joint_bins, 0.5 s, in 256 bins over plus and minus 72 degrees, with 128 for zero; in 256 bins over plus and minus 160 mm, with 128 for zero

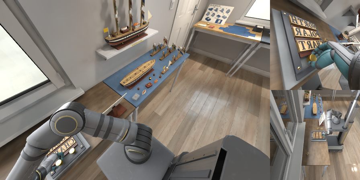R joints -29 53 47 92 117 -88 -26, 325 323 46, -1 1 -100, 56 -83 -1, 20, tips 12 22 104, 20 55 105, 5 55 105. Torso joints 488. Base. Head -48 50. Camera -9 103 696, 43 -49 -76, -75 -67 0

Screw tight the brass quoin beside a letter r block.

131 146 124 88 176 112 195 8 127 123 130 128 130 129 128 129 129 128 128 128 128 128 128
